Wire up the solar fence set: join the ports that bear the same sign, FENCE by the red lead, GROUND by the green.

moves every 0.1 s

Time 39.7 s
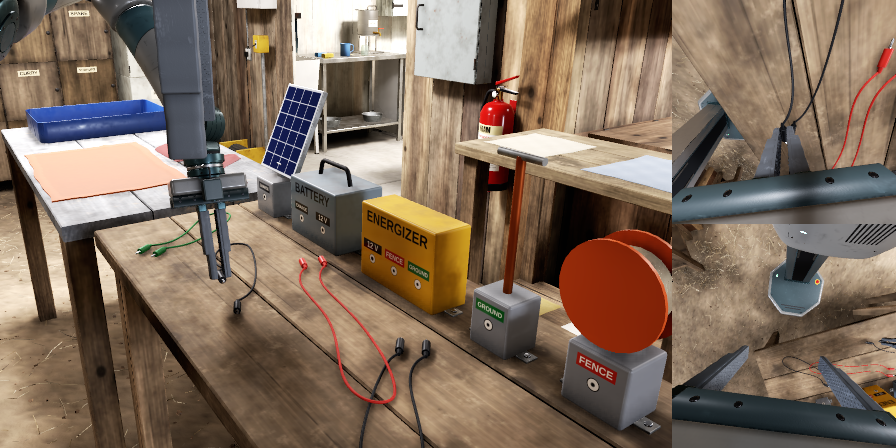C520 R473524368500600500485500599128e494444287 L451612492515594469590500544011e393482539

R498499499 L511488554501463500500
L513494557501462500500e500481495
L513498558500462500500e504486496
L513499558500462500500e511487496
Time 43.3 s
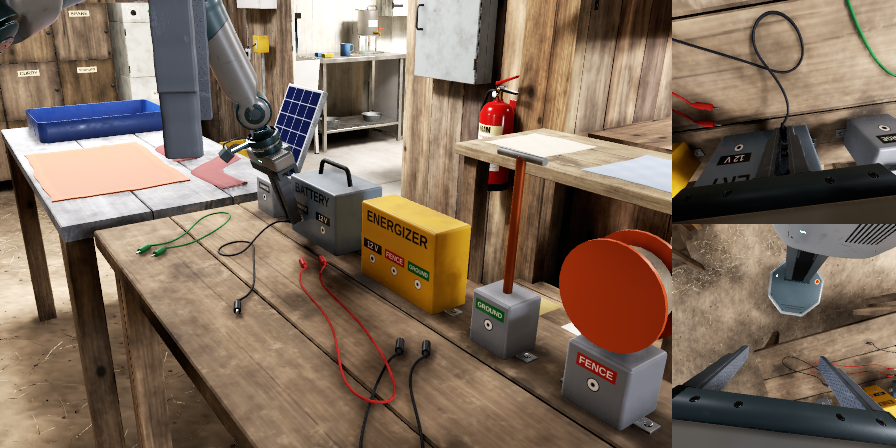C520 R472524368500600500485500599128e494444287 L477614568527595518446500584011e425476532

L512498508
L511499507
hold
hold
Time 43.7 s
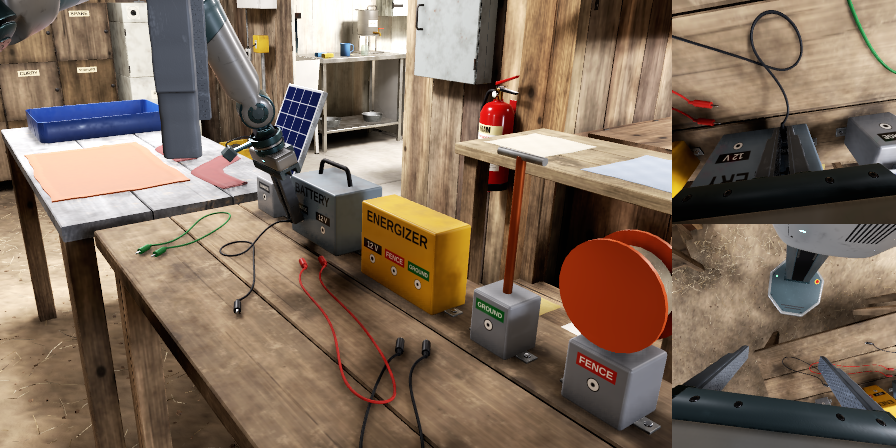C520 R472524368500600500485500599128e494444287 L478614569527595517446500584011e423478533

hold
L504499502
L500499500
L499498499
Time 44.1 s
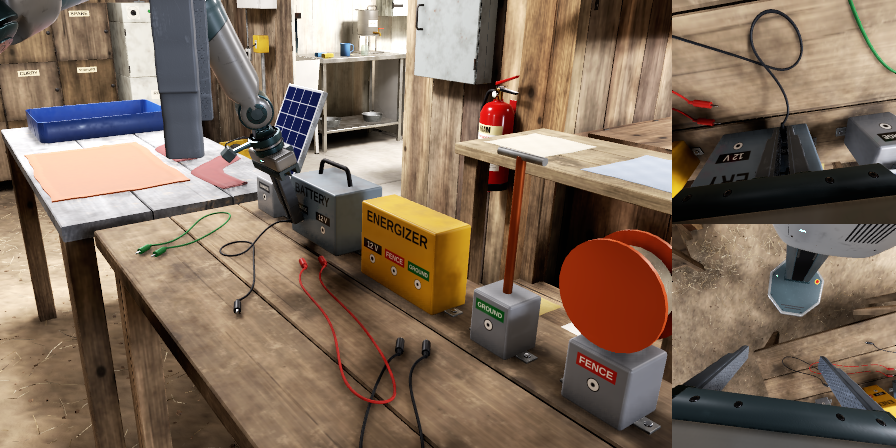C520 R473524368500600500485500599128e494444287 L478614569528594518446500584011e424477532

L500498499501500499517
hold
hold
hold
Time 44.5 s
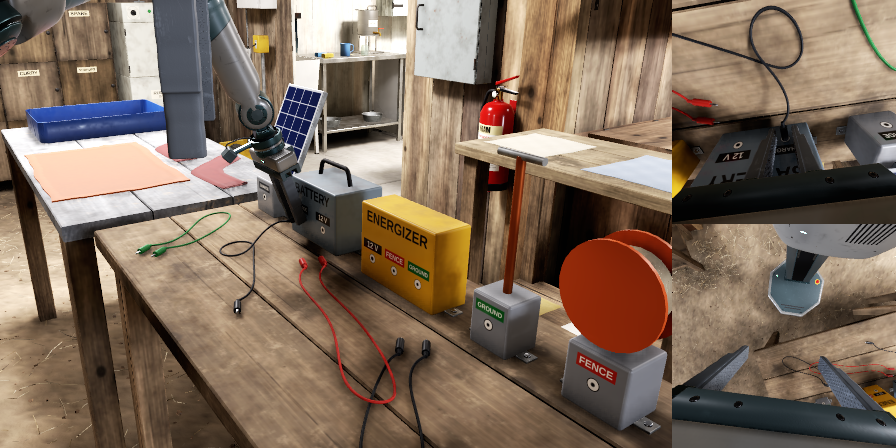C520 R473524368500600500485500599128e494444287 L479615569528594518446500584028e425476532

L497497497
L491488490500502500500
L485479481500506500500
L482474468500516500500
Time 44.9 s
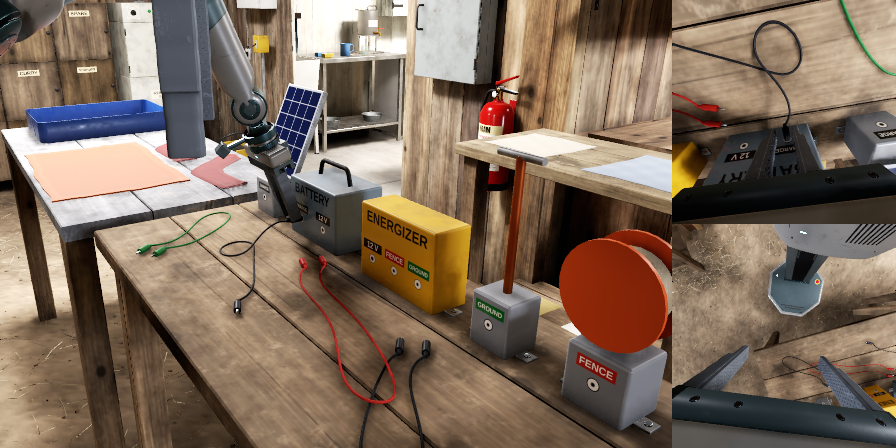C520 R473524368500600500485500599128e494444287 L475610565529594517449500586028e424472531

L481476458500527500500
L483482450500535500500
L485488446500539500500
L488493444500539500500e444513514
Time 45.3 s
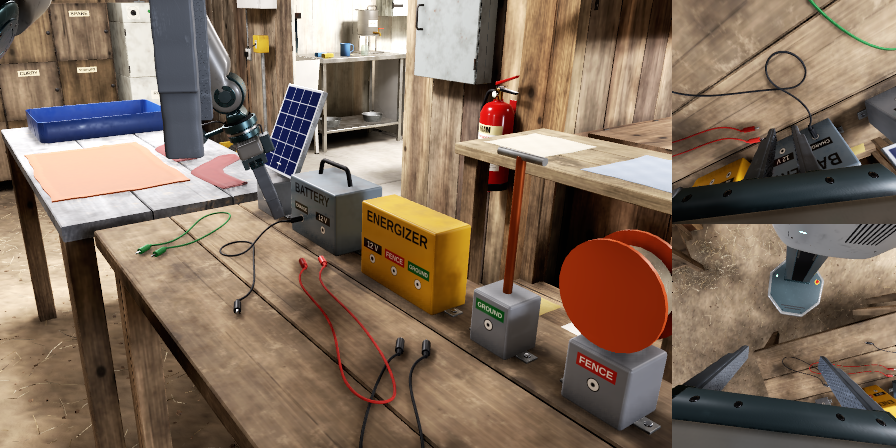C520 R473524368500600500485500599128e494444287 L470605549534594505488500599028e410466533

L490497443500539500500e449520513
L491499442500539500500e458523511
L491500441499539500500e466524509
L490499441499539500500e476522507
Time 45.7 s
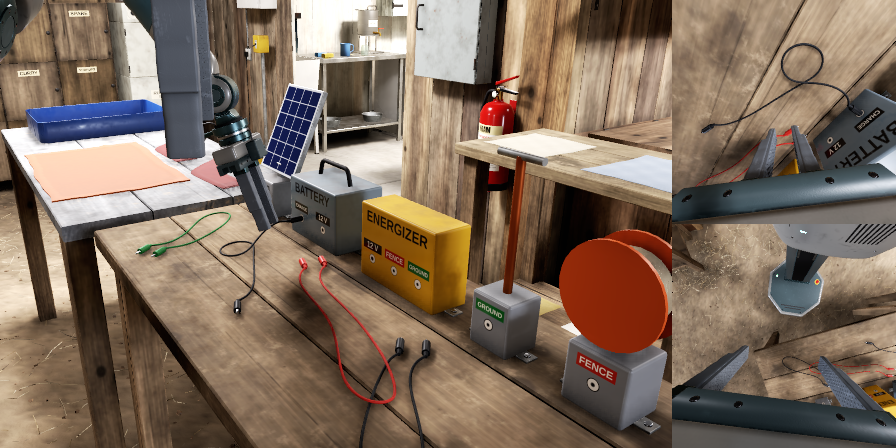C520 R473524368500600500485500599128e494444287 L467604529532594489534500594028e395472536

L489500442499539500500
L489499443500539500500
L488500443500539500500
L488500444500539500500
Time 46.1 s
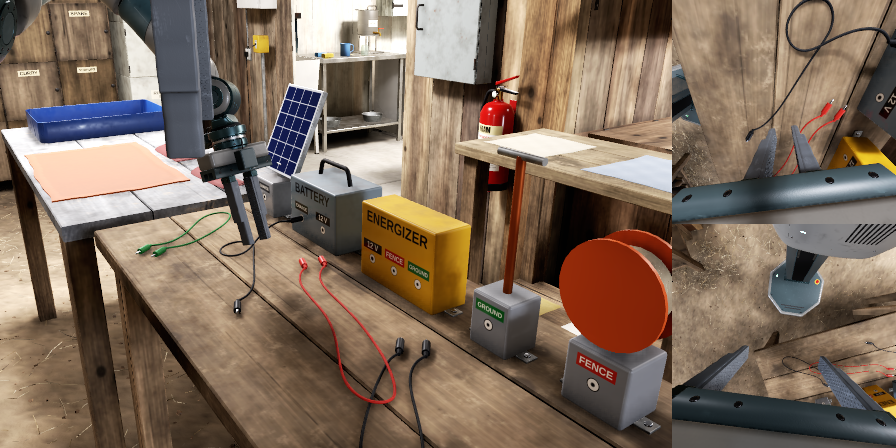C520 R473524368500600500485500599128e494444287 L463605510523594476573500569028e390478538

L488501446499538500500e498530506
L489502453499532500500e497532506
L491503461499527500500e498535505
L492504467500523500500e493541505
